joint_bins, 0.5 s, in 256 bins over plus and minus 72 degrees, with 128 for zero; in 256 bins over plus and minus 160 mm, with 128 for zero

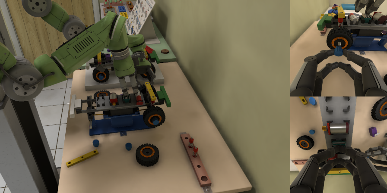R joints -29 -47 65 92 40 -127 -17, 351 -68 164, 17 0 -99, 0 100 0, 0, tips 19 -4 144, 18 5 144, -18 5 146, -18 -4 146. L joints 15 -15 45 44 98 -117 19, 428 71 78, 0 -88 -48, -100 -1 0, 16, tips 19 16 146, 18 -17 146, -18 -5 143, -18 5 143. Torso joints 816. Base. Camera 281 -809 670, 14 80 -58, 99 -17 0

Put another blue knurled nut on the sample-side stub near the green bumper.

128 128 128 128 128 128 128 0 128 128 128 128 128 128 128 128 128 128 128 128 126 127 128 129 127 130 128 3 128 128 128 128 128 128 128 128 128 128 128 128 128 128 128 128
